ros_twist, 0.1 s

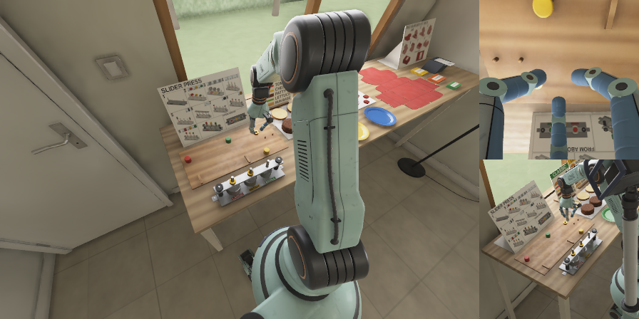R 489 -182 126, -1 0 -100, 53 85 0, 33, tips 0 -25 147, 21 12 147, -22 12 147. Base. Head -30 55. Camera 34 174 670, 50 -29 -82, -50 -87 0

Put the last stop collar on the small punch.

twist: {linear: {x: 0.156, y: -0.125, z: -0.050}, angular: {x: 0.00, y: 0.00, z: 0.00}}
gripper: {position: 0.033}
thumb: {thumb_x: 0.000, thumb_y: 0.000, thumb_z: 0.000}
index: {index_x: 0.000, index_y: 0.000, index_z: 0.000}
middle: {middle_x: 0.000, middle_y: 0.000, middle_z: 0.000}
cmd_vel: {linear: {x: 0.000, y: 0.000}, angular: {z: 0.00}}
head: {pan: 0.00, tilt: 0.00}
